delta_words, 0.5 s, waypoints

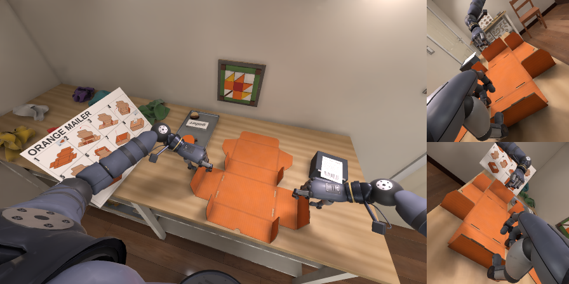R 319 592 266, -27 96 11, -90 -29 32, 24, tips 14 22 104, 16 78 108, 6 44 74, -10 40 66, -22 39 60. L -47 592 395, 28 96 -9, -90 29 32, 24, tips 14 -22 105, 16 -78 107, 6 -43 75, -10 -40 66, -22 -39 60. Base. Camera 664, 0 73 69, 100 0 0

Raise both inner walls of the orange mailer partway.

R left 13 down 41 away 6 tipaway 1 tipleft 4 open 11t502489504m500500499r500500500l500500500 L right 15 down 41 near 4 tipnear 2 tipright 4 open 11t502512503i501500500m500500500r500499500l500500500 B500500500
